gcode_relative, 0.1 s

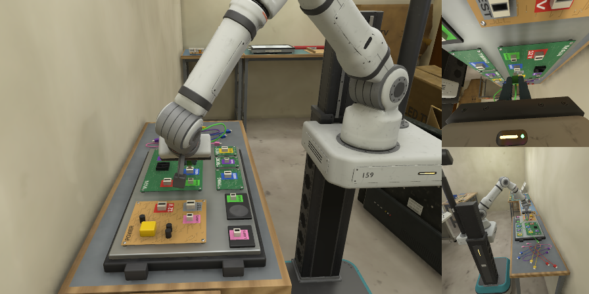R 151 -496 111, -73 2 -68, -2 -100 -1, 13. Base. Camera 873 -448 468, -91 4 -41, 5 100 -1

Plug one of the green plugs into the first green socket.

G91 G1 X0.0 Y0.0 Z0.0 A0.0 B0.0 C0.0 S0.3
